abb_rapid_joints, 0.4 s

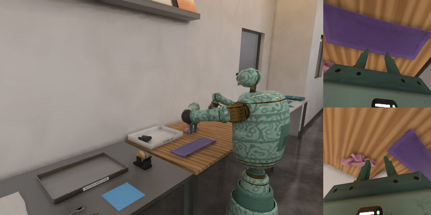R joints 62 40 -45 109 108 -136 50, 520 -237 192, 26 -1 -97, -73 65 -21, 38. L joints 85 17 -84 85 114 -111 102, 505 51 131, 0 0 -100, 2 100 0, 46. Torso joints 324. Base. Camera -448 1374 706, 69 -69 -22, -71 -71 -1
T_ROB_R: MoveAbsJ [62.4,40.3,-44.9,108.5,107.7,-136.3,49.9], vmax, fine, tool0;
T_ROB_R: g_MoveTo 38.3;
T_ROB_L: MoveAbsJ [85.2,17.1,-84.4,85.2,113.8,-110.8,102.4], vmax, fine, tool0;
T_ROB_L: g_MoveTo 45.9;
Set_torso [324.2];
Set_base [0.0,0.0,0.0];

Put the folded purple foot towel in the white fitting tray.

T_ROB_L: MoveAbsJ [81.3,16.6,-85.0,84.3,108.8,-107.6,100.6], vmax, fine, tool0;
T_ROB_L: g_MoveTo 49.9;
